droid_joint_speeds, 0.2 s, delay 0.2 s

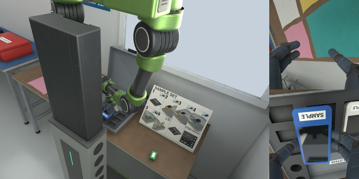R joints -66 9 73 -15 -111 -24, 264 129 85, 5 12 -99, 2 99 12, 60, tips 0 -37 145, 12 40 146, -12 39 146. L joints 64 -13 112 1 -103 -2, 247 549 185, 29 51 -81, -37 -72 -58, 60, tips 0 39 146, 12 -38 147, -12 -38 147. Torso joints 824. Base. Camera -472 -476 982, 70 40 -59, 55 -83 9

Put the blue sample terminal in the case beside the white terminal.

[-0.01, 0.26, -0.53, 0.05, 0.11, 0.10, 0.64, 0.000, 0.000, 0.000, 0.000, 0.000, 0.000, 0.000, 0.000, 0.000, 0.00, -0.01, 0.01, 0.00, 0.00, 0.00, 0.52, 0.000, 0.000, 0.000, 0.000, 0.000, 0.000, 0.000, 0.000, 0.000, 0.000, 0.000, 0.000, 0.00]
